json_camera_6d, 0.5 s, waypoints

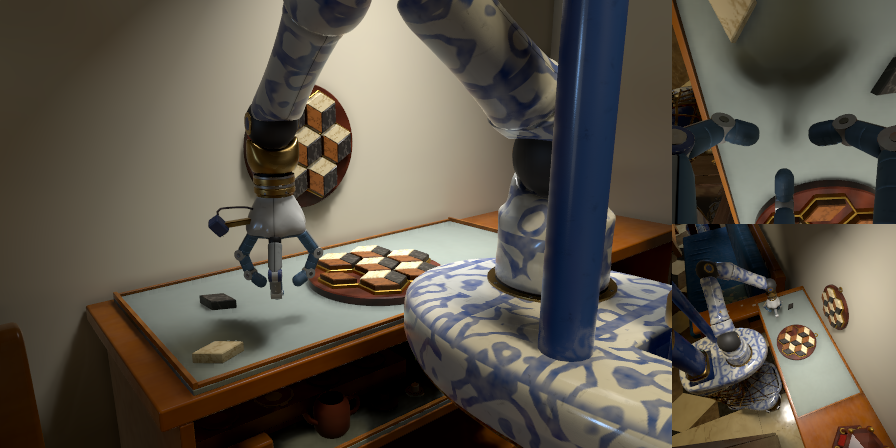R -87 100 843, 2 96 26, -4 -26 96, 47, tips 0 -31 133, 27 15 133, -27 16 133. Base. Camera 374, -3 -97 -25
{"arm": {"position": [-0.087, 0.100, 0.843], "rotation": [-0.999, 0.027, -0.037, -0.042, -0.262, 0.964], "gripper": 0.047, "thumb": [0.000, -0.031, 0.133], "index": [0.027, 0.015, 0.133], "middle": [-0.027, 0.016, 0.133]}, "base": [0.000, 0.000, 0.000]}

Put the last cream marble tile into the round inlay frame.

{"arm": {"position": [-0.160, 0.147, 0.743], "rotation": [-0.896, 0.135, -0.424, -0.444, -0.216, 0.870], "gripper": 0.047, "thumb": [0.000, -0.031, 0.133], "index": [0.027, 0.015, 0.133], "middle": [-0.027, 0.016, 0.133]}, "base": [0.000, 0.000, 0.000]}
